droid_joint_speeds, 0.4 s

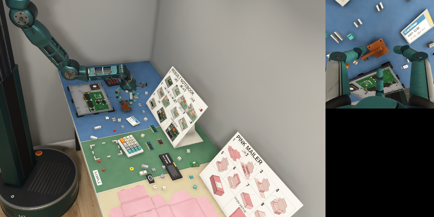R joints -15 27 71 29 -70 131, 552 178 74, 0 0 -100, -49 -87 0, 75, tips 0 -46 153, 40 23 153, -40 23 152. Torso joints 775. Base. Camera 768 -1240 1139, 0 79 -61, 99 10 14

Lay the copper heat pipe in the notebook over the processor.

[0.00, 0.00, 0.03, -0.01, -0.02, 0.01, 0.49, 0.000, 0.000, 0.000, 0.000, 0.000, 0.000, 0.000, 0.000, 0.000, -0.031, 0.000, 0.000, 0.000]
